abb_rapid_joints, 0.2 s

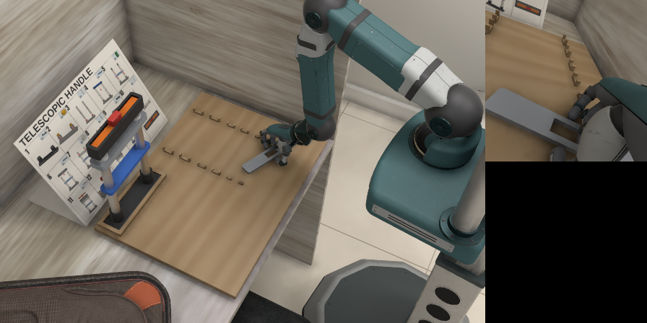R joints 5 68 123 -51 24, 488 -12 19, 11 24 -97, 91 -41 0, 27, tips 16 18 107, 17 75 108, 6 44 66. Torso joints 744. Base. Camera -82 989 1456, 34 -51 -79, -83 -56 1
MoveAbsJ [5.3,68.0,123.2,-50.8,24.2], vmax, fine, tool0;
g_MoveTo 26.7;
Set_thumb [15.5,17.7,106.8];
Set_index [17.0,75.0,107.9];
Set_middle [6.4,43.8,65.6];
Set_torso [744.4];
Set_base [0.0,0.0,0.0];

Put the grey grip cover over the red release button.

MoveAbsJ [5.3,67.9,123.1,-50.8,24.2], vmax, fine, tool0;
g_MoveTo 26.4;
Set_thumb [16.0,17.9,106.7];
Set_index [16.7,76.3,107.6];
Set_middle [6.4,43.8,71.6];
Set_base [-0.1,0.0,0.0];
